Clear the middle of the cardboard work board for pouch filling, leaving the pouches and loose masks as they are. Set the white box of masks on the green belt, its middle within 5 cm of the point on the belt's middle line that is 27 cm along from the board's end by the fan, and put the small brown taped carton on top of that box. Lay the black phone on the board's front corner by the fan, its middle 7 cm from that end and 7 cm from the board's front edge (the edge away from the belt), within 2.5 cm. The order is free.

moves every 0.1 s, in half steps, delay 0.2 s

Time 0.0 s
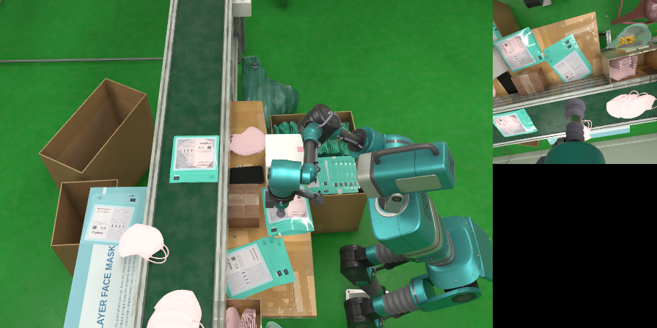C555 R511814430500600500500500400040e539798490

hold
R487500524495498504500
R471498561489494510500
R459500589486492515500
R456506596487492517500
R454514597489492517500e502526601
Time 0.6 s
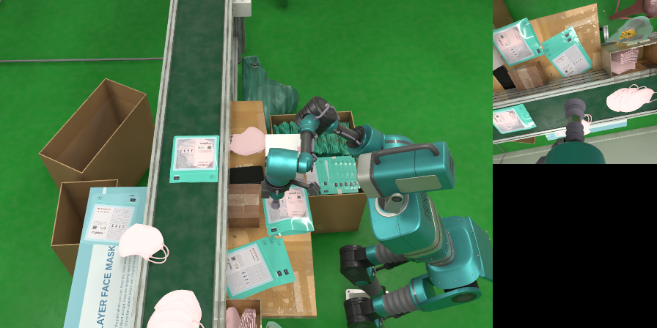C555 R507814439495600494503495400040e537799498

R453520602492494518500
R458526602494496519500
R460532603497496520500
R464538602500498519500
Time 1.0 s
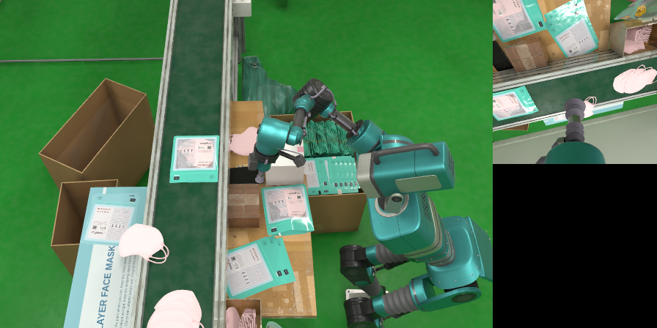C555 R496818461481597486510487401040e537805521

R470544600504498518500e527542577
R474550599507498519500e535542575
R479552601509500518500e537546569
R484556599512500515500e539548562
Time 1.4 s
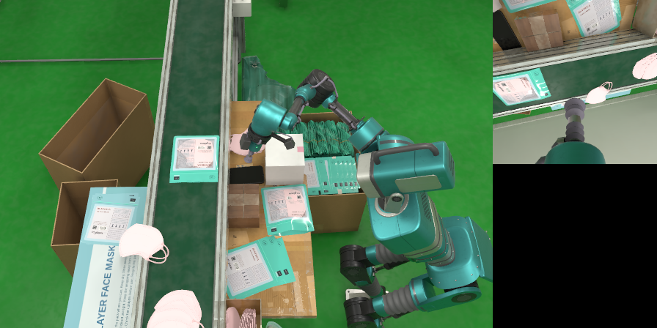C555 R489827484468594486514490401040e542815540

R488558598514500514500e544548559
R494560596517500513500e549542553
R502562595521498512500
R508564595524498508500
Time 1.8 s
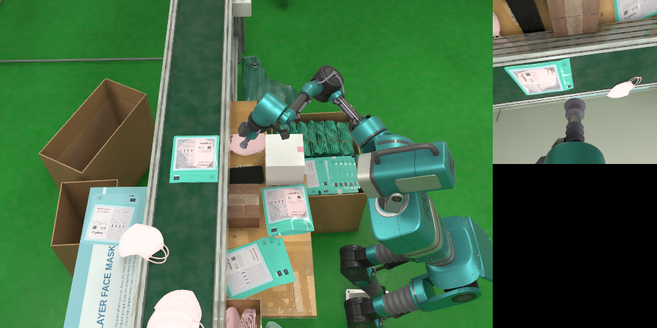C555 R485840506456590494515500401040e551826555

R515566595526496508500
R520566593530496506500
R526564591533494503500
R533564588536492500500
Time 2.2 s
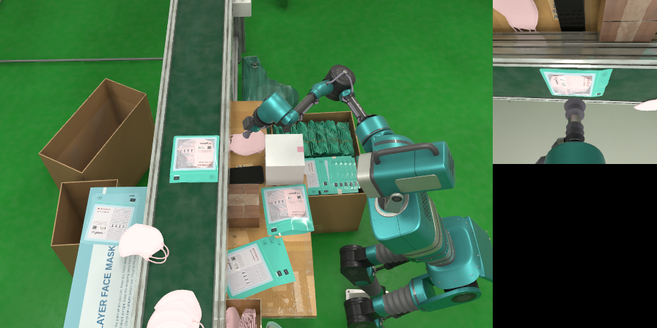C555 R488854527450586509517520404040e563836565

R539562586537492497500
R547560583540490494500
R553560583543488491500
R560556580547484488500
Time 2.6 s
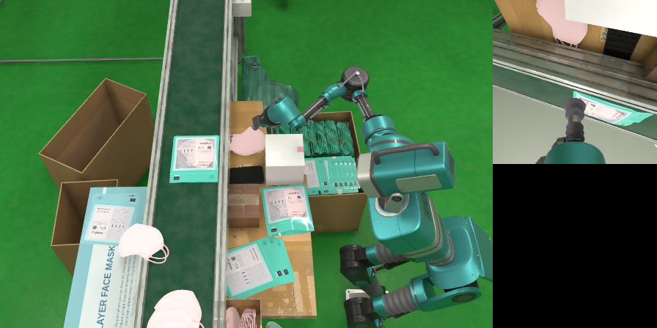C555 R495869547449581530523546414040e577844571

R567552576552480484500
R573548567557478480500e576510498
R575542562557474475500e575508497
R574534552558472473500e572502493
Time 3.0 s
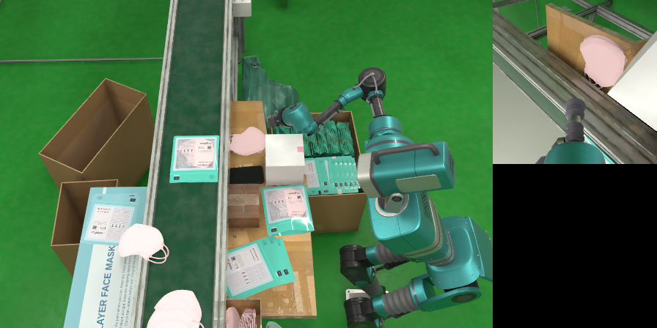C555 R510881565451570552540570441040e594848574

R572528540558470471500
R566522530557468469500
R561518521554468468500
R554516508553466469500
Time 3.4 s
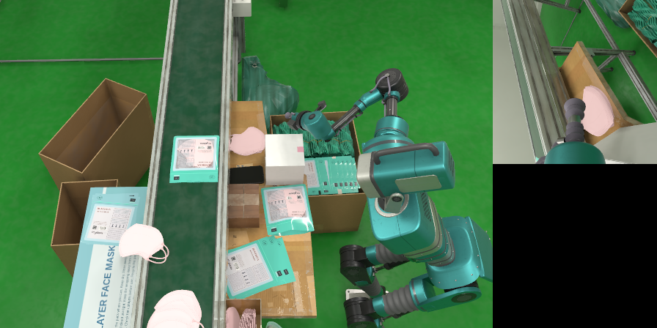C555 R526888575451554569564575487040e611848572

R549514500553462470500e538474487
R543514489553460470500e529480487
R537514478552458473500
R530516466547454477500
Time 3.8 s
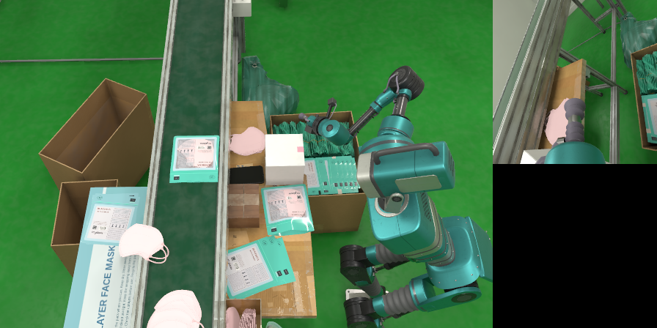C555 R538892577442537573577553535040e621842569

R526520453546450481500
R519522440545446488500
R514524427538442495500e456486514
R508524416531438504500e439496520
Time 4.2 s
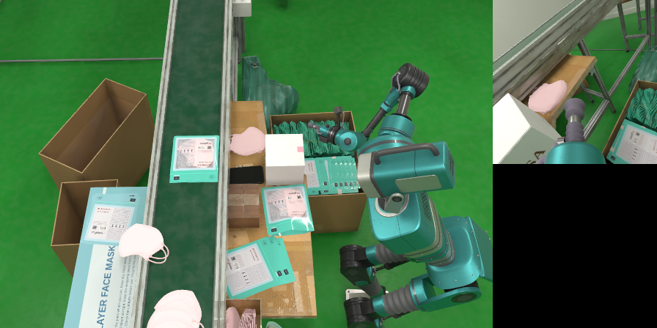C555 R545896568422522559563520575040e623837568

R503522408524436513500e439518520
R500518411517440517500e444532516
R495512419507448519500
R495506444501464515500
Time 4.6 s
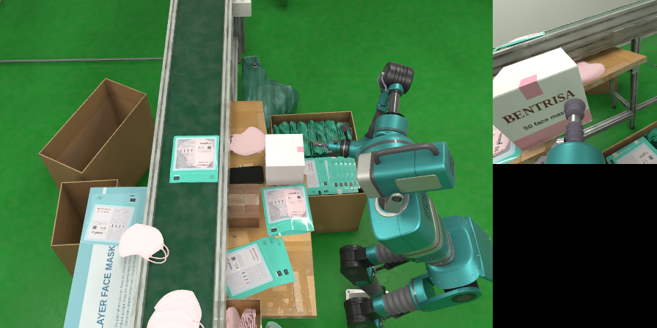C555 R548901549403509521521501598040e612837571

R496502478501484508500
hold
hold
hold
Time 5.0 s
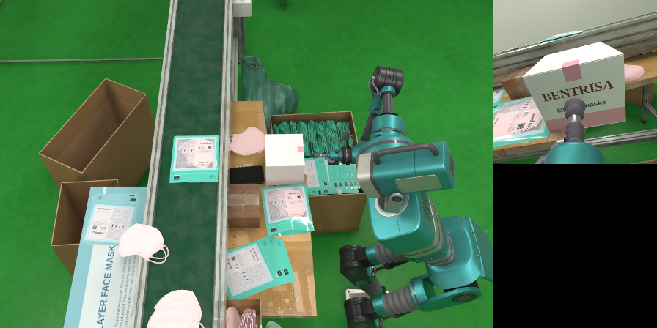C555 R547903540400500500500500600040e606842573

hold
R482502502500500500460
R465504504
R463506505
R467504503
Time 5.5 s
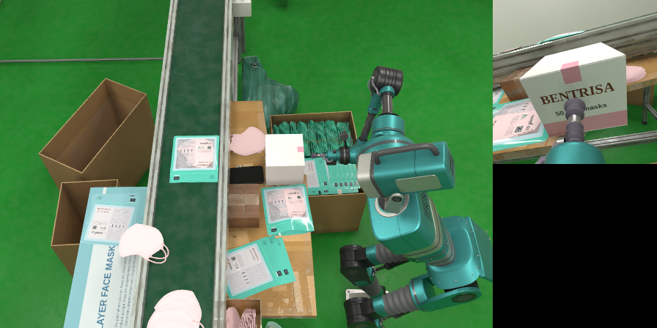C555 R544903540400500499499500600040e605843573

R473502501
R479500501
R487500500
hold
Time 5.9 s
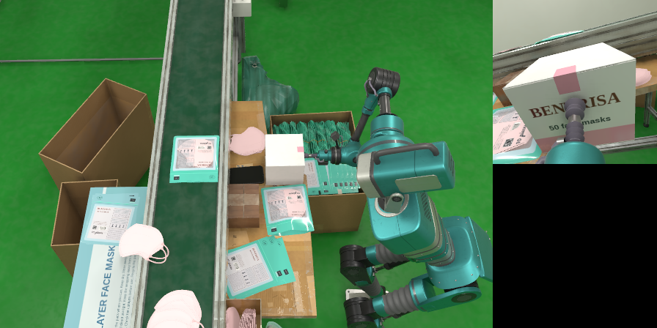C555 R537903540400500500500500600000e603845573

hold
hold
R502498499500500511500
R504494499499500522500
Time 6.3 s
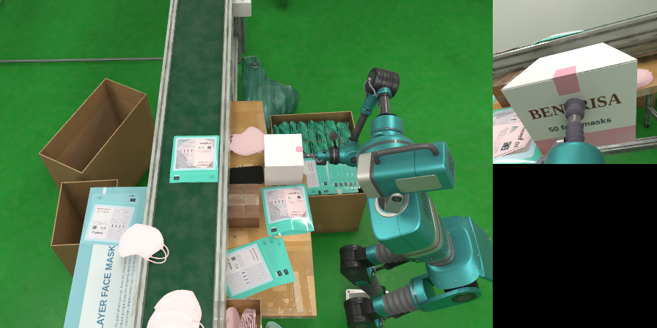C555 R536903540400500500500500600000e602845573

R504482499499500528500
R502466499499500528500
R490442501500500519500
R477422500500500513500
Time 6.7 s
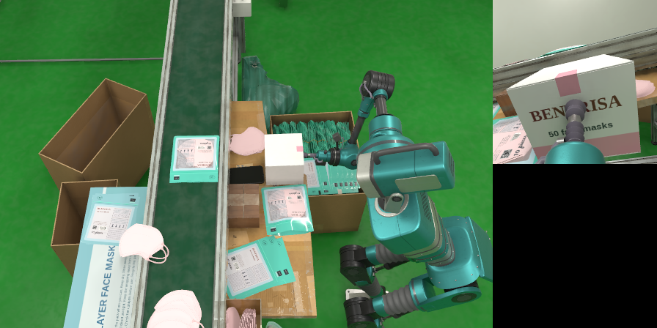C555 R537901540401484500500500600000e599848574

R468422499
R464434500e536474494
R477460500
hold
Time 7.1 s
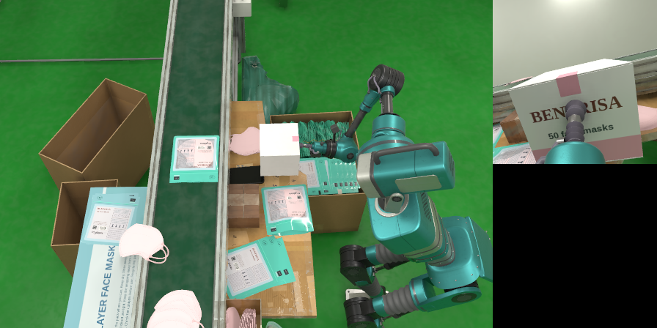C555 R531885540403478500500500600000e605842573

hold
hold
hold
R483476489501494502500
R467450478501490502500
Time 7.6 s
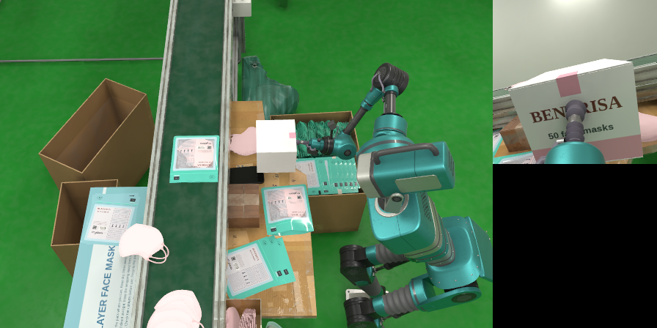C555 R529882540403477500500500600000e608840572

R457430469501486502500
R451420464501484502500
R447422457499486503500
R442426451499488503500
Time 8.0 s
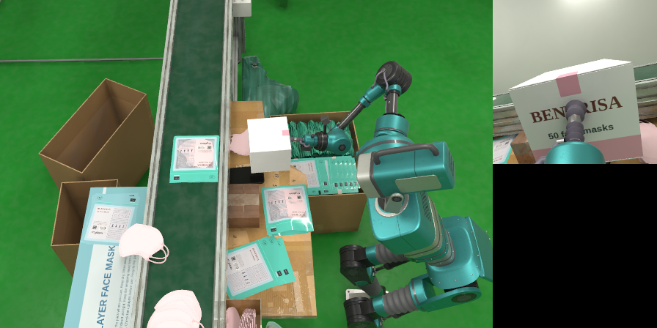C555 R522870535403477491491500600000e610838572

R436438444501490502500
R431454437
R428470430
R426486424499502503500
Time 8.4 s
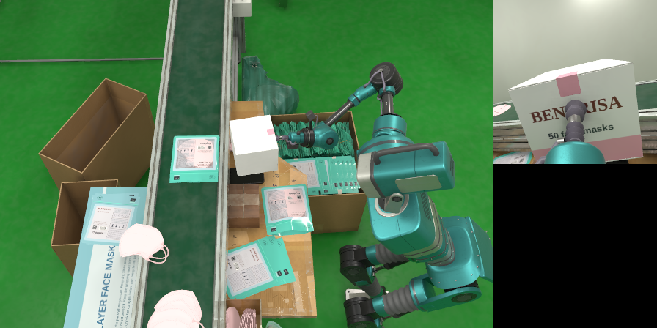C555 R508855523404477483483500599000e605841573

R428498422499506503500
R428504422499508503500e370560463
R428506422500508500500e373548448
R427508420500508500500e383544440
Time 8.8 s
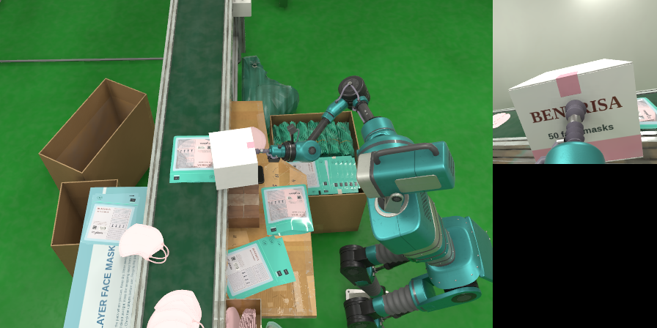C555 R492853507404477486485500599000e580855571

R427508420500508500500e392540428
R428508422501508502500e402532422
R428508422501510502500e411524417
R429510421500510500500
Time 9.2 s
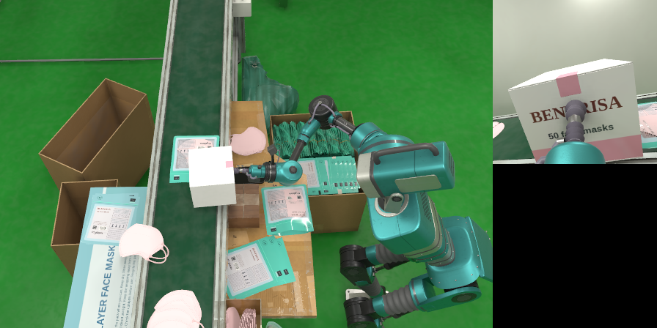C555 R476854489403477492492500600000e554865558

R435526425500508500500
R444542437500506500500
R464548460
R484548480501502502500
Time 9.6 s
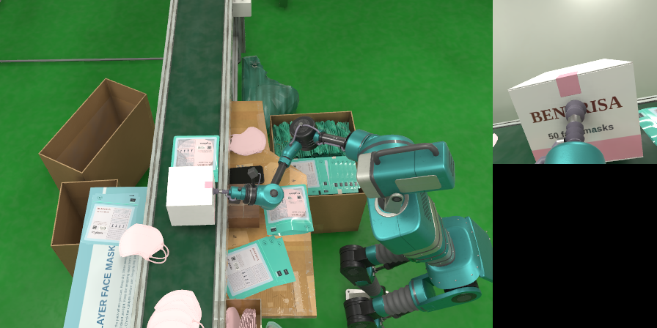C555 R461859473403477498498500600000e537870539

R495536493
R499522498500500500530
R500510500
R500504500
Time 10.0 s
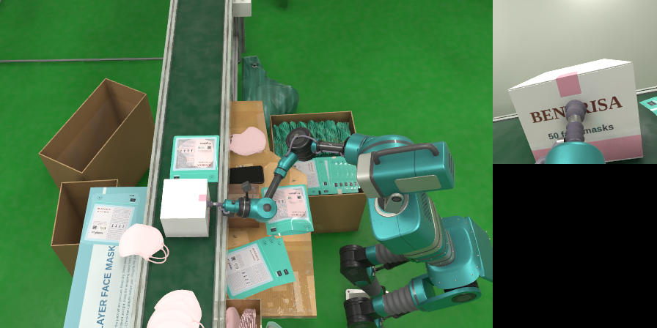C555 R457867469403477500500500600000e534875532

hold
hold
hold
R521504505499500498500e507496513
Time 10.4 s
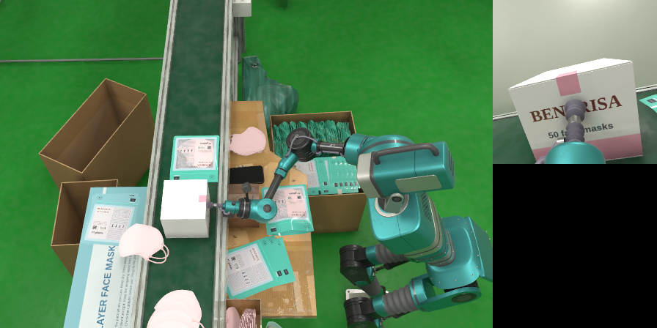C555 R457868469403477499499500600040e535875532

R544506510500500494500
R565506515501500491500
R581510520500500489500
R591512523499500490500
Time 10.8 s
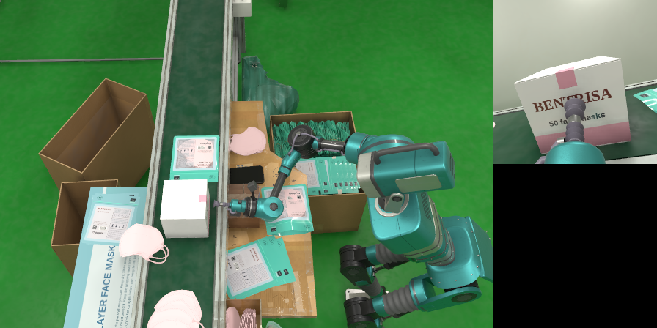C555 R464869471402480499499500600040e536875534

R593516524500500487500e538506542
R590524527500500487500e540504541
R585532531499502485500e544508540
R578546534501502485500e548510538
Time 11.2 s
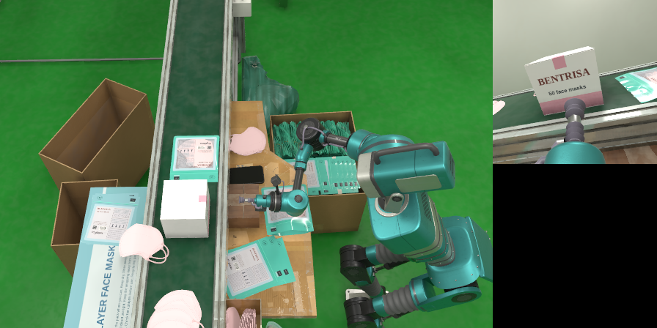C555 R484872476401489499499500600040e544877544

R568558537501500485500
R556568539500500483500
R544576541500500483500
R531582540499500485500
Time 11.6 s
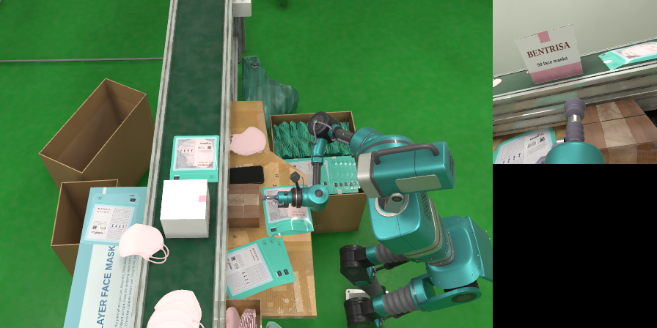C555 R500883484400501499499500600040e555879553

R520582538499500485500
R511572532500500487500
R504554524501500491500e512494509
R500530513
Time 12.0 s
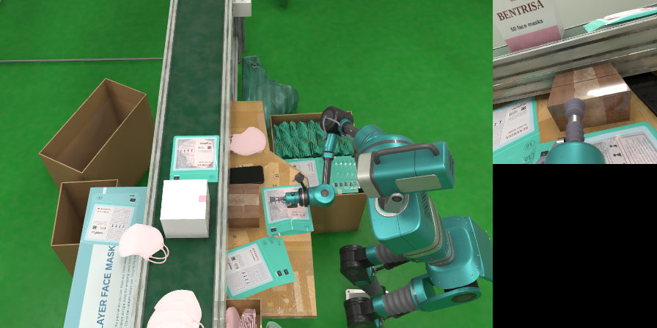C555 R507901493401513499499500600040e566879560

hold
hold
hold
hold
hold
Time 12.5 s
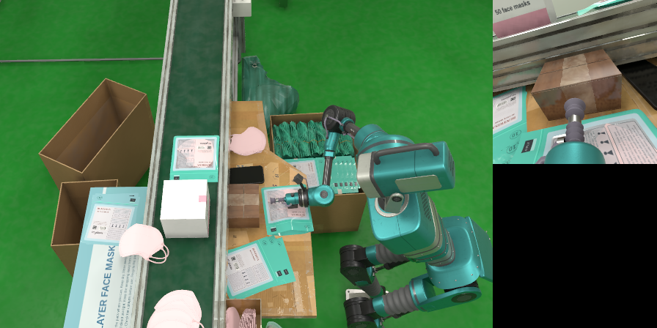C555 R507906495401515499499500600040e568878561

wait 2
R481506500499500498460
R465514502
R463516503499500498500
R465514502
R468508501501500497500
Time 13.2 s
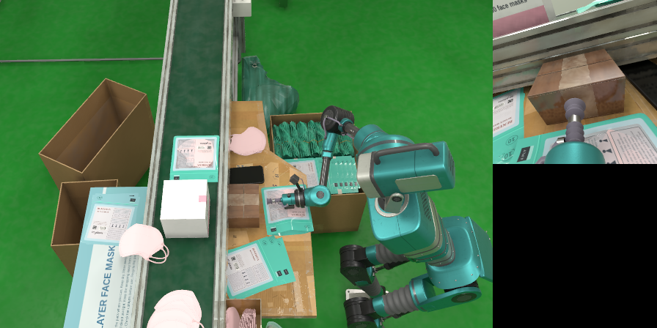C555 R503908495401516499499500600040e567879560

R477502500
R487500500
hold
hold
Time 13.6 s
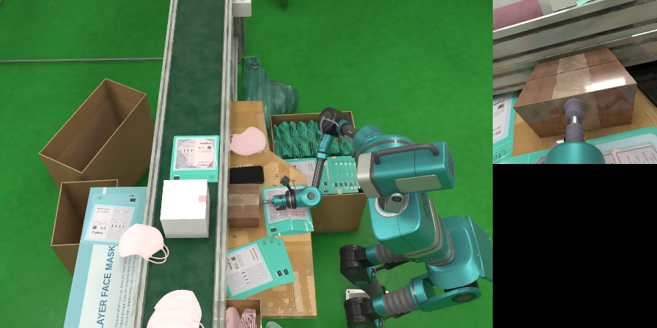C555 R497910495402517499499500600000e564879558

R500490500499500504500
R506480500500500511500
R509462501500500519500
R509446501500500523500
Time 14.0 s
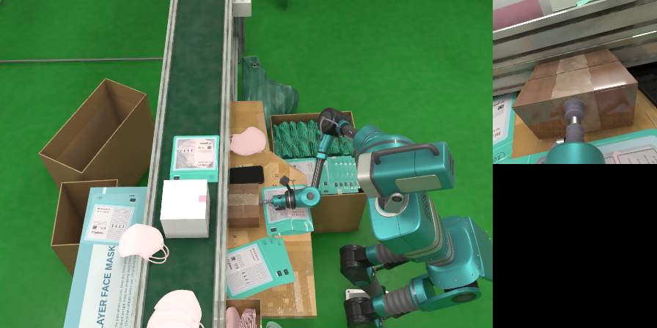C555 R496909495401516499499500600000e564879558

R511432500500500530500e499488504
R510424499499500532500e496484506
R510430499499500526500
R509442501500500517500
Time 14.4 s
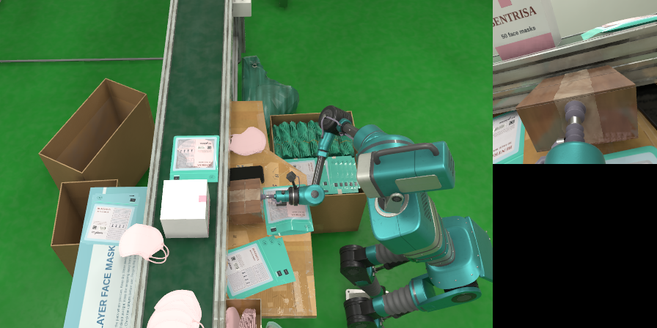C555 R498898495400499499499500600000e565878560

R504468501501500508500
hold
R500498500
hold
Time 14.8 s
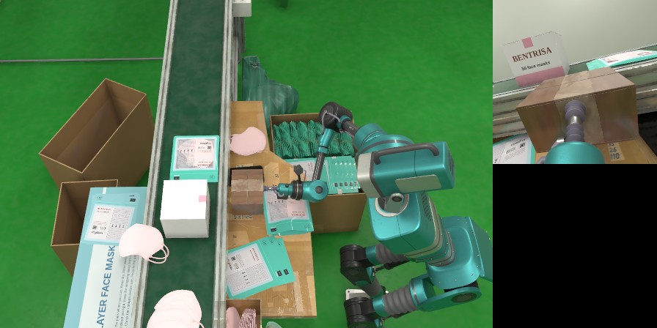C555 R500886495401487499499500600000e565875561

hold
R500500500501500502500
R501484496
R500458489
R498432482499500503500
R494412477e471484491
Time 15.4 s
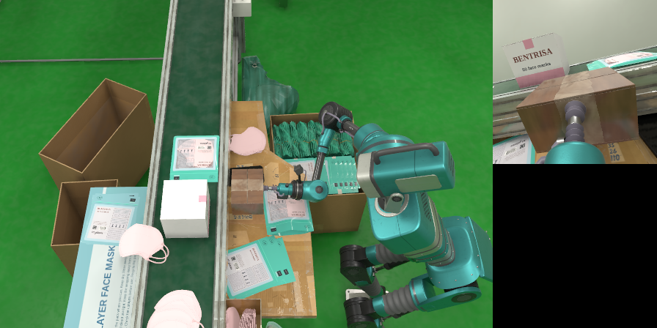C555 R500885495401486499499500600000e565875561

R488404472e461480486
R481404471501500502500e455480480
R473406471
R467406472
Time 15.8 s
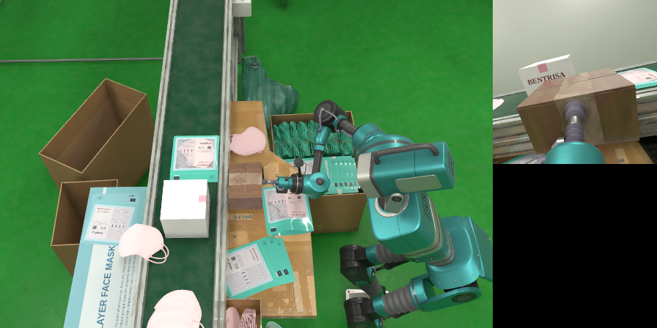C555 R499867490401486499499500600000e559872559

R458412470
R446420468
R434434468e447466459
R422450466e451470458
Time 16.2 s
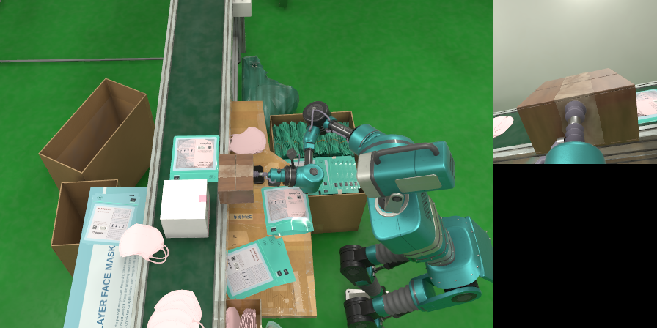C555 R491846484401486499499500600000e547866552

R411470466e456480454
R406490468
R406506470
R409520471
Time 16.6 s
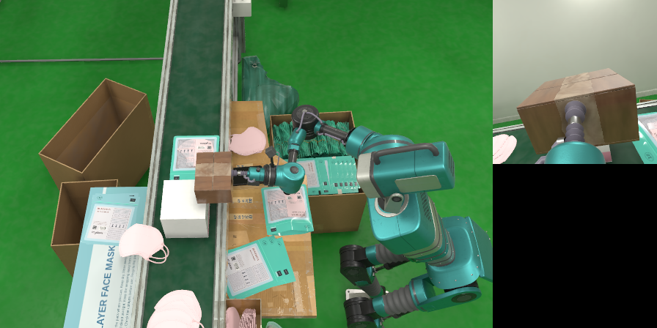C555 R474835476401486499499500600000e536860543

R428530477
R457538488
R482538496
R494530500
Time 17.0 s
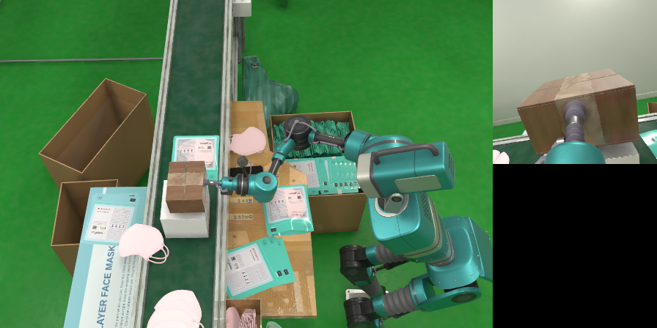C555 R455838469401485499499500600000e530861532

R498516501500500500530
R498510501
R498506501
hold
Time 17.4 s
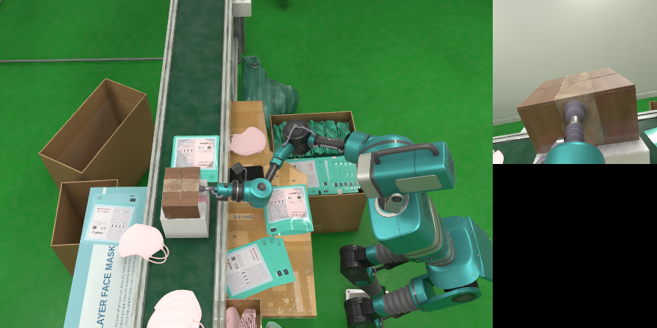C555 R453844469401485499499500600000e530864531

hold
hold
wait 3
R520510510497498497500
R542522521492496490500e522504539
